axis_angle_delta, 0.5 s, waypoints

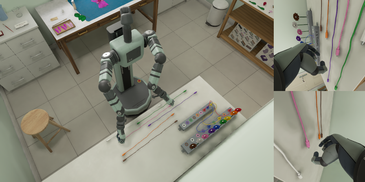R 593 -486 40, 1 -65 -76, 100 1 1, 12, tips 14 22 91, 14 57 91, 5 37 62, -9 34 55. L 583 76 70, 8 65 -76, -99 14 1, 12, tips 14 -22 91, 14 -57 91, 5 -36 62, -9 -34 55. Base. Camera 1053 -583 1570, -42 27 -86, 58 82 -3

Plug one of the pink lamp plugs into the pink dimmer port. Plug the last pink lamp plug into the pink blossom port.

right position: 0.2 2.6 -3.6; rotation: 0.89 -0.41 -0.22 0.4; thumb: 0.0 0.0 0.0; index: 0.0 -0.1 0.0; middle: 0.0 0.0 0.0; ring: 0.0 0.0 0.0
left position: 0.3 -1.8 -5.6; rotation: -0.98 -0.21 0.01 0.2; gripper: 1.3; thumb: 0.0 0.0 0.0; index: 0.0 0.0 0.0; middle: 0.0 0.0 0.0; ring: 0.0 0.0 -0.1
base: 0.0 0.0 0.0
